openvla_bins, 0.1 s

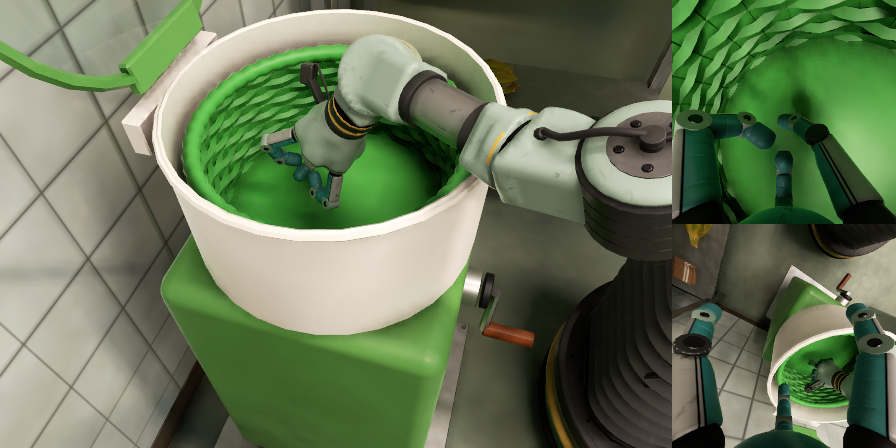R 178 -365 656, 5 63 78, -31 75 -59, 142, tips 0 -82 147, 71 41 147, -71 41 147. L -50 -71 752, -42 36 83, 54 -64 55, 9, tips 0 0 147, 16 -9 108, -17 -10 108. Camera 1245, -5 -63 -78

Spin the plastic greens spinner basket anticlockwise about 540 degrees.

128 128 128 128 128 128 255 128 128 128 128 128 128 128 128 128 128 130 129 128 128 128 17 128 128 128 128 128 128 128 128 128
